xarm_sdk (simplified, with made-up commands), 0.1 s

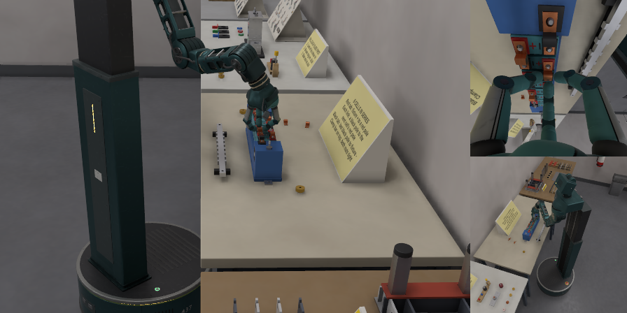R 145 -451 126, 21 27 -94, -41 90 16, 15, tips 0 -20 152, 16 9 152, -7 4 151. Base. Camera -1078 -1662 856, 61 66 -44, 74 -67 3
arm.set_servo_cartesian([144.8, -451.4, 126.2, 170.1, 17.1, -158.6])
arm.set_gripper_position(84)
arm.move_thumb(0.0, -19.6, 151.6)
arm.move_index(16.3, 9.4, 151.9)
arm.move_middle(-7.4, 4.2, 151.2)
base.move(0.0, 0.0, 0.0)

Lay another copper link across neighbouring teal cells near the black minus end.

arm.set_servo_cartesian([154.4, -450.7, 145.9, 170.5, 15.4, -157.0])
arm.set_gripper_position(118)
arm.move_thumb(0.0, -20.1, 151.6)
arm.move_index(17.3, 9.3, 151.9)
arm.move_middle(-16.3, 9.2, 152.2)
